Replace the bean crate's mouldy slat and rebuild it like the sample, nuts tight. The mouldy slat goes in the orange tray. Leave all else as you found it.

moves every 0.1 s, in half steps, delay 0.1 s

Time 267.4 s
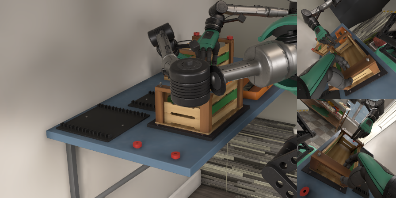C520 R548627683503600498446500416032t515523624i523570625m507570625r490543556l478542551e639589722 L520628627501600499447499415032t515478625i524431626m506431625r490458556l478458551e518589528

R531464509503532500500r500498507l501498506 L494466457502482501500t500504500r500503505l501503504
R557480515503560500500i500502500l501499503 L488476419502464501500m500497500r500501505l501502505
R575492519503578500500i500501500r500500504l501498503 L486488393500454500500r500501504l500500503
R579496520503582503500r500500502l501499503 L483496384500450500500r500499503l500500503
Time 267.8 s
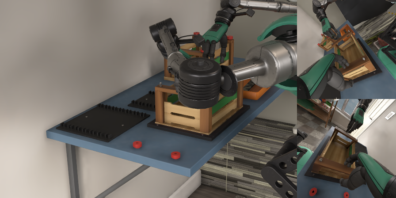C520 R556621686502600499424501435045t515517624i523576625m507577625r490541563l479540556e649585723 L518622616501600500463500407046t515484625i524423626m506423625r490460562l479461556e523586518

R578504522502578501500m499500500r500500502 L481502380500448500500r500500502
R573516521502568501500l500500502 L481502380499448502500r500500502
R559554516503544500500r500500502 L482510382499448502500l501500501e628472421
R542592511501522498500r500499501 L483526391500452500500e620478443
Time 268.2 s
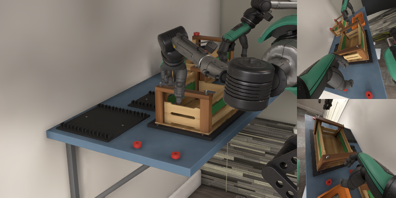C520 R572624690499600500402499482046t515516624i524577625m506577625r490541565l479539559e675581716 L514622591500600500500500400046t515484625i524423626m506423625r490460565l478461558e545579495

R521614506498514499500 L484562421500464500500l500500501
R506612502500518500500 L489596453498480499500
R499592502501522498500 L494610482498492499500
R499564502501524498500 L497604495
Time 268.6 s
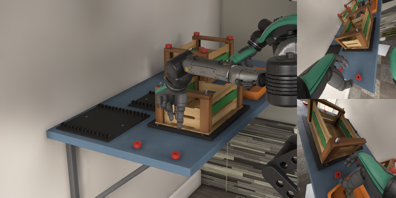C520 R576646691500600500400500495046t515516624i524577625m506577625r490540566l479539559e681582713 L512636576500600500522500402046t515484625i524423626m506423625r490460566l478461559e564575486

R500532500502518501500 L500582500
L501556498
L501528498
L500510500
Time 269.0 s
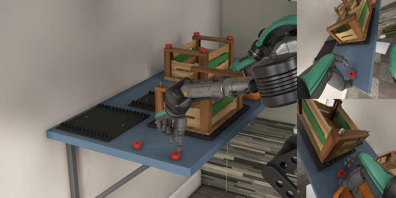C520 R576653691500600500400500505046t515516624i524577625m506577625r490540566l479539559e679583714 L512652576500600500522500403046t515484625i524423626m506423625r490460566l478461559e560575488

hold
hold
R499514502t500503500i500498500m500497500 L500512503t500497500i500504500m500503500
R500528503t500509500i500492500m500491500 L500526503t500491500i500509500m500509500
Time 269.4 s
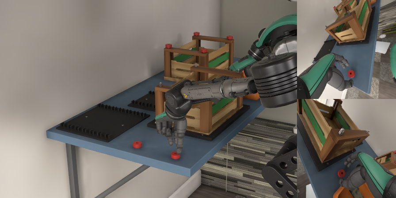C520 R576653691500600500400500505046t515516624i524577625m506577625r490540566l479539559e679583714 L511653576500600500522500403046t515484625i524423626m506423625r490460566l478461559e559575488

R500534503t500512500i500489500m500488500 L499532502t500488500i500513500m500512500
R502528501t500511500i500489500m500488500 L497528500t500488500i500506500m500511500
R501516498t500501500i500499500m500498500 L499516502t500496500i500507500m500505500
R500506500500500500500t501507498i500497499m500496498r500500499l500501499 Lt500499500m500501500
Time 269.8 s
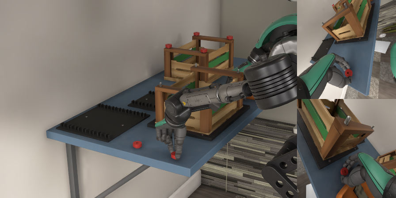C520 R576659692500600500400500505023t515528624i524566625m506565626r490540566l479539559e678585715 L511659576500600500522500403023t515472625i524434626m506435626r490460566l478461559e556576489

Rt501512496i499495498m500495497r500500497l501500498 Lt500495499i499504499m500503499
R500498500t501516496i499492498m500492497l501501497 Lt501488497i499505498m500505498r500500497l501500498
R500490500i499492498r500500497 L500492500
R500484500t501512497r500500497l501500498 L500486500t501488497i499506499m499507498l501499497
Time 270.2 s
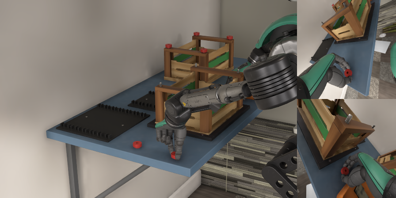C520 R576659692500600500400500505019t515530623i523566625m506564624r490540564l479539557e678585715 L511659576500600500522500403020t515472625i523437625m507435625r490460565l479461559e556577489

R500488500r500500497l500500498 L500488500r500500497l501500497
Rr500500497l500500498
Rr500500497l500500498 Lr500500497l500500498
Lt501490497i500505498m500505498r500500497l500500498
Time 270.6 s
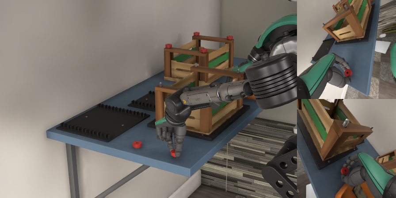C520 R576657692500600500400500505019t515530624i524565625m506563624r490540560l479540554e678585715 L511657576500600500522500403019t515471625i523438626m506436626r491460561l479461555e557576489

R500498500r500501498l500501498 L500498500t500492497i500504498l500500498
R500490500 L500490500502500501500t500492498m500504498r499499498l500499498
R500478500e501482498 L500478500t500490498m500505498e500474500
R500464500t502513496r499501499l500501499e503468497 L502464501t501488497i499504499r499499498l500499499e494454501
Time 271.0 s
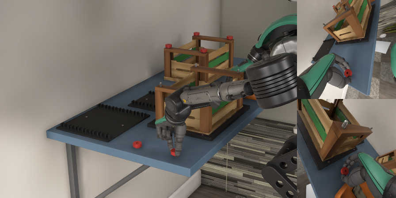C520 R576656692500600500400500505019t515530624i524565625m506563624r490541558l479541552e678584715 L511656576499600500522500403020t515472624i524438625m506436625r490460558l479460553e557576489

R500452500502500501500e504458495 L501454498m500506498r500499498l500499499e494444501
R503448500e505460497 L503448500e498448499
R502454501r500501499e505462497 L500452500i499505499r500499499l500499499e501454498
R500464500e503468497 L500464500e498462499
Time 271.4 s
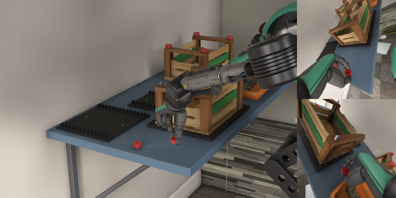C520 R576646692499600501400499505019t515531624i524565625m506563624r490541557l478541551e679577714 L511646576499600500522500402019t515471624i524437625m506436625r490459557l478459552e557566489

R498468499e503470497 L499468502e498466499
R500466500e503470497 L500466500t500489497r500498499e498466499
R500464500e503470497 L500464500e500466497
R500464500e503470497 L500464500e500466497
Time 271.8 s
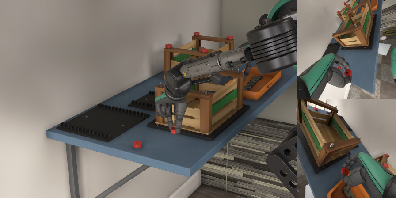C520 R576638692499600501400499505019t515531624i524565625m506563624r490542556l478541551e680570713 L511639576499600500522500402019t515471624i524438626m506436625r490457556l478458551e556558488

R500466500e503468497 L500464500e498464499
R500462500e503466497 L500462500e498460499
R500460500e503466497 L500462500e500462497
R500462500e503466497 L500462500e501462498
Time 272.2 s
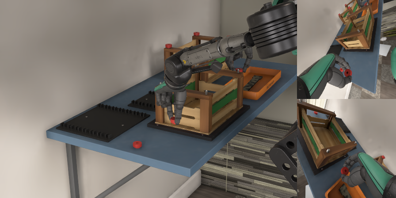C520 R575630692499600501400499505019t515531624i524565625m506563624r490542556l478541551e680563713 L511631576499600500522500402019t515471624i524438626m506436625r490457556l478458551e556550488

R500464500e503468497 L500462500e500462500
R500466500e503470497 L500466500e500464500
R500468500e503472497 L500468500e500468500
R500468500e501472496 L500468500e500466500
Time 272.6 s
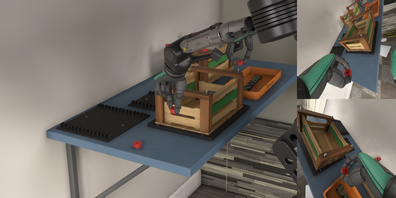C520 R576623692499600501400499505019t515531624i524565625m506563624r490542556l478541551e680557712 L511623576499600500522500402019t515471624i524438626m506436625r490457556l478458551e556543488

R500468500e501470496 L500468500e497464500
R500474500e500472497 L500476500e496464502
R500488500498500499500e500486497 L501488498e496478502
Re501500498 L503498500e499492502
